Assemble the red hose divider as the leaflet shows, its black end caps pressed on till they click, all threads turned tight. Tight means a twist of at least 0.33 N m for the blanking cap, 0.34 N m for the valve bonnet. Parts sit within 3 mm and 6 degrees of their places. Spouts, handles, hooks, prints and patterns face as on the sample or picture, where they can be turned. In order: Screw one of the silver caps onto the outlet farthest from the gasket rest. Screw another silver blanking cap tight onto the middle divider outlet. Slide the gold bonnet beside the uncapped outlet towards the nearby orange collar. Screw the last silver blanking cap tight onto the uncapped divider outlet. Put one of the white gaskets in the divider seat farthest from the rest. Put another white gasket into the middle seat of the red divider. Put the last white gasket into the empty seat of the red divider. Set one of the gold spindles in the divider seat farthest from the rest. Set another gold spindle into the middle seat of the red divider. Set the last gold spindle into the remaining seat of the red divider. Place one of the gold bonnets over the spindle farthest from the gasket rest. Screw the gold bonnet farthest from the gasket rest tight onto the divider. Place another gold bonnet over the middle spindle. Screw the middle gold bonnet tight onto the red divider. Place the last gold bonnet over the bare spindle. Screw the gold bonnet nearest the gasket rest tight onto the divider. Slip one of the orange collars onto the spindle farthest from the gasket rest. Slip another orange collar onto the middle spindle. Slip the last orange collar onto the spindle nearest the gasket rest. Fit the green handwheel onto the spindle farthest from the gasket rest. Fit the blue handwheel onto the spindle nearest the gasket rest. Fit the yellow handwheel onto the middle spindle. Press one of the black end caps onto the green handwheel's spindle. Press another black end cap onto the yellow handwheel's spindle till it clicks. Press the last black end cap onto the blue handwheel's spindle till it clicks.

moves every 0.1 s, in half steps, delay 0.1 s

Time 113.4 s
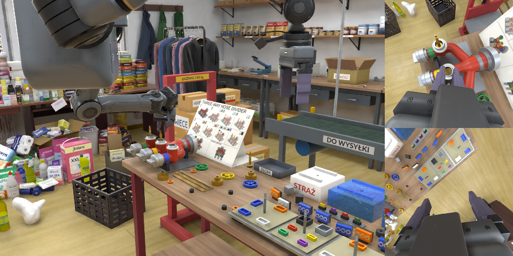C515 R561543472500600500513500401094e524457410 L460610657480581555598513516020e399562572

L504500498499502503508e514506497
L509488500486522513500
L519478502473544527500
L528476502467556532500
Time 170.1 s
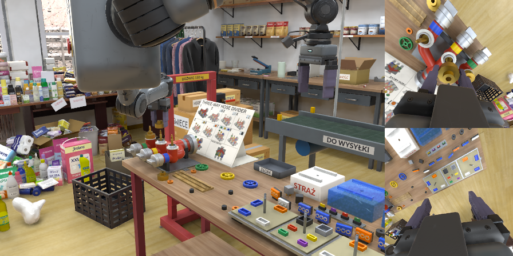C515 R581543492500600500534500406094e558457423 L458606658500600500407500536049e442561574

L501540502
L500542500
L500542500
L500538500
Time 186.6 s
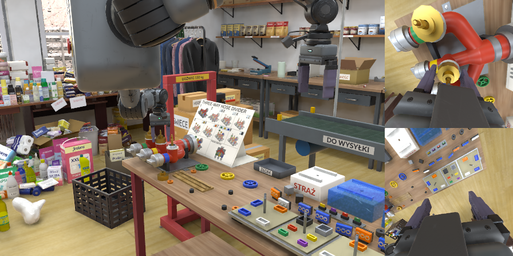C515 R581543492500600500534500406094e558457424 L459624658500600499597500523060e443563571

L501500502501396502500
L501500502500394500500
L500500500502394499500
L500500500501394502500
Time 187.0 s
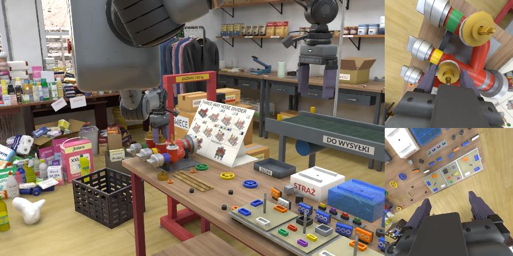C515 R581543492500600500534500406094e558457423 L459624658500600500549500587060e445565569

L500500500500394500500
L501498502500394500500
L500500500500394500500
L498500501501394502500
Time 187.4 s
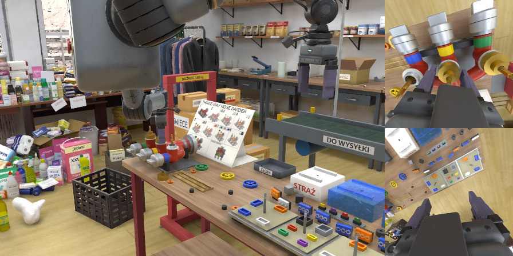C515 R581543492500600500534500406094e558457423 L459624658501600500470500595060e447564569

L500500500498394501500e509494509
L500500500498392501500
L497500499500396500500
L500500500500408500500
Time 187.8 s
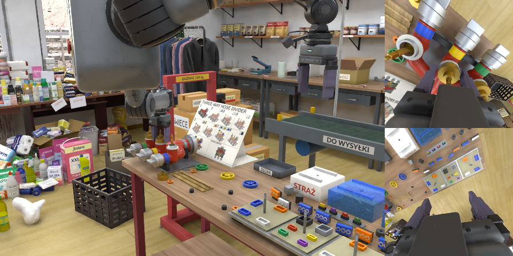C515 R581543492500600500534500406094e558457423 L458624658500600500409500542060e450563571

L500500500500424500460
L500500500501452502460
L500500500498480501460
L500500500498494501500
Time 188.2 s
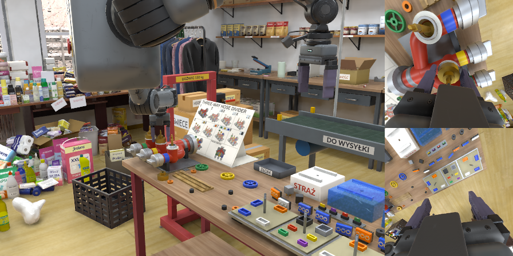C515 R581543492500600500534500406094e558457423 L459624658500600500400500494058e453560574

L500500500500498500460
L503500501500500500490
L501500502500502500490
L501500502500502500490
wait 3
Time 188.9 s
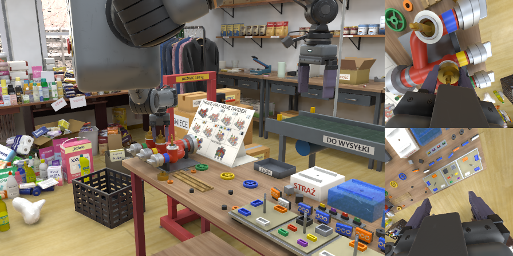C515 R581543492500600500534500406094e558457423 L458624658500600500400500493049e453560575

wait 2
L501500502500534500500
L501500502500568500500
L501500502502590499500
L503500501502602499500
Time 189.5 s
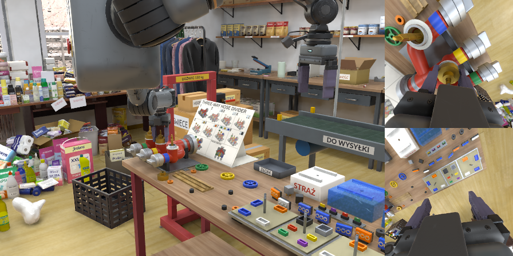C515 R581543492500600500534500406094e558457423 L458624658500600500404500527049e452561574

L503500501502608499500
L503500501502608499500
L503498501502606499500
L503498501502606499500
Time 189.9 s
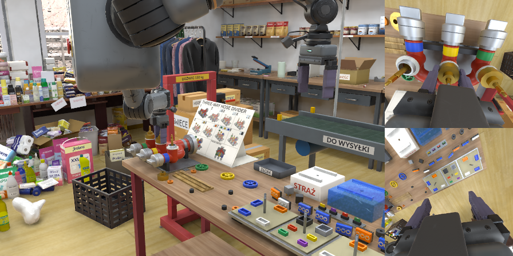C515 R581543492500600500534500406094e558457424 L458624658500600500455500589049e448564570

L503498501502606499500
L503498501502606499500
L502498499500608500500
L504498498499608498500
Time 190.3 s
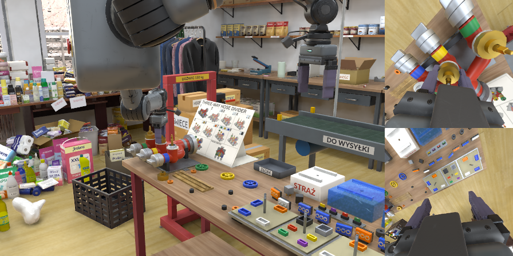C515 R581543492500600500534500406094e558457423 L458625658499600500535500594049e446565569

L504498498499606498500
L504498498499606498500
L502498499499608498500e491492513
L502498499499608498500
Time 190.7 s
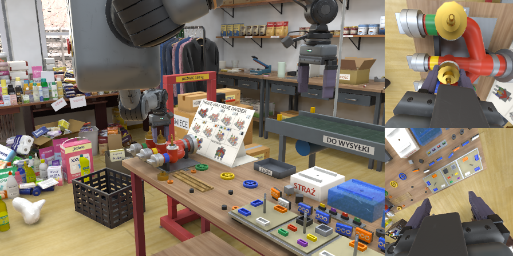C515 R581543492500600500534500406094e558457423 L458625658500600500593500537049e444565569

L502498499499606498500
L502498499500606500500
L502498499500606500500
L502498499500606500500e485480529
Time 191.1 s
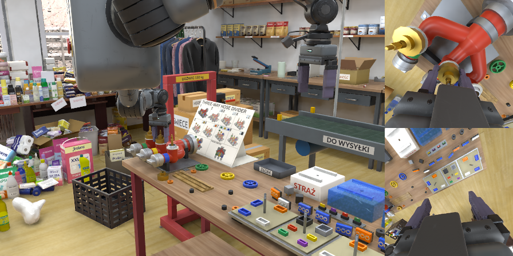C515 R581543492500600500534500406094e558457423 L458625658500600501590500457049e442562573

L502496499500608500500
L502496499500604500500
L502496499500584500500
L502496499500564500500
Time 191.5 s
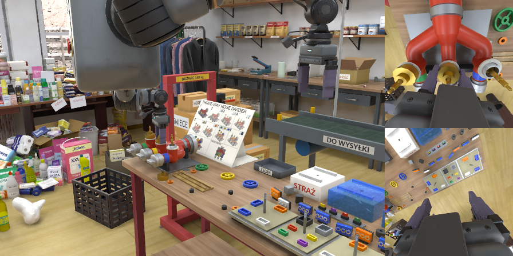C515 R581543492500600500534500406094e558457423 L459625658500600500532500405049e437558579

L502496499500542500500
L502496499500524500500
L502496499500518500500
L502496499500518500500
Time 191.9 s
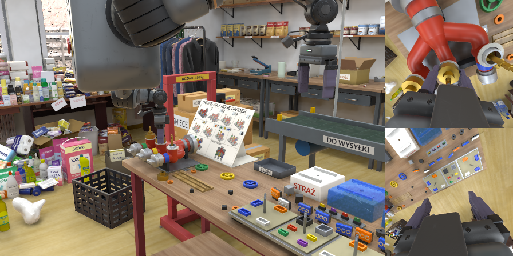C515 R581543492500600500534500406094e558457423 L459625658500600500503500400049e435555582

L500496500500516500500
L500496500500516500500
L502496499500518500500
L500500500500496500500
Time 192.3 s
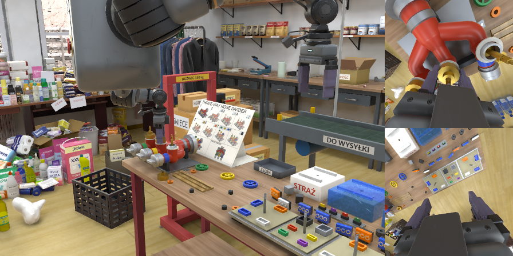C515 R581543492500600500534500406094e558457423 L459625658500600500491500400049e434554584

hold
hold
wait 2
L500500500500494500511
hold
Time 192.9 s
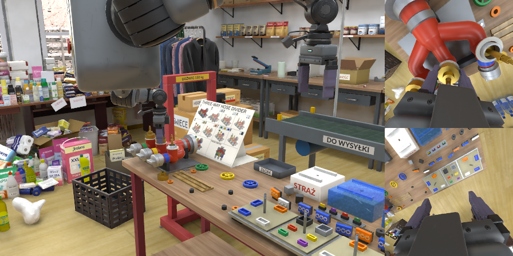C515 R581543492500600500534500406094e558457423 L459625658500600500492500400049e434554584

hold
hold
hold
hold
L500496500500500500500
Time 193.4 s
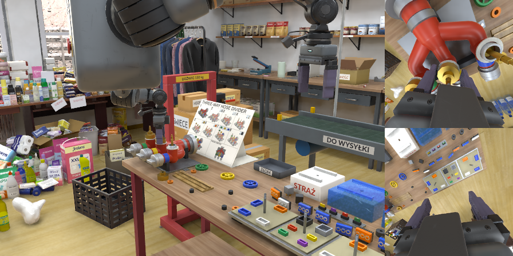C515 R581543492500600500534500406094e558457423 L458625658500600500493500400060e434554584

L500484500500504500500
L500466500500512500500e521502498
L501442502500530500500e542498504
L505430496500544500503e579504492
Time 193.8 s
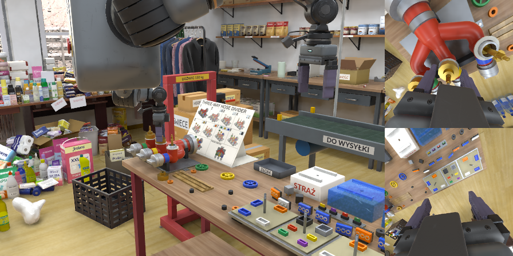C515 R581543492500600500534500406094e558457423 L458621658500600500489500401060e436554583

L504436485500544500500e605514473
L505452469498540501500e603516460
L502454463499540503500e573526444
L506468444499546503500e546546413
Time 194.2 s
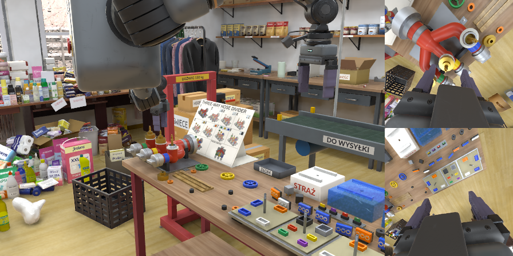C515 R582543492500600500533500406094e558457424 L459607655501600501458501409063e456556578

L512494407499556503500e530556385
L519518384500546500500e524552372
L518526382500520500500e511542372
L516538387e499532380
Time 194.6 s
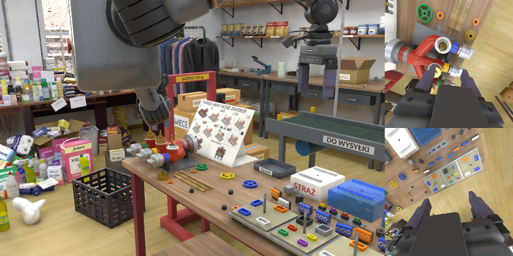C515 R582543492500600500534500406094e558457424 L462604637501600500429501429063e464567555

L515552395
L511574419
L507598450
L502602477
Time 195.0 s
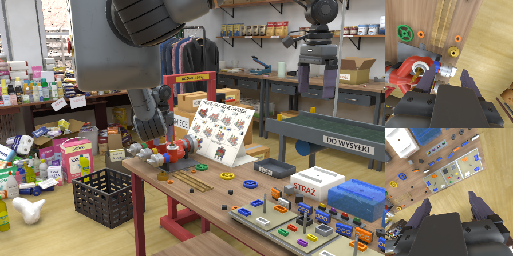C515 R582543492500600500534500406094e558457424 L465616614500600500428500431063e461573531

L501594493
L502572499
L500546500
L501524502
